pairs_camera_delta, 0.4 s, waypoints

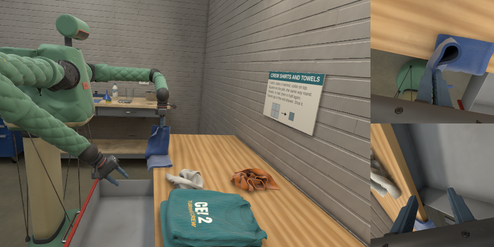R -307 268 1065, 58 68 45, -78 63 5, 50. L -158 16 1482, -6 97 22, 15 23 -96, 4. Base. Camera 1387, 7 -97 -24

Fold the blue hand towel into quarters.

R: position x=+0 y=+1 z=+0 rotation rx=+0.0 ry=+0.0 rz=+0.1 | L: position x=-10 y=+4 z=+60 rotation rx=-11.3 ry=-0.3 rz=-2.0 grip=-3 | base forward=+0 left=+0 turn_left=+0.0
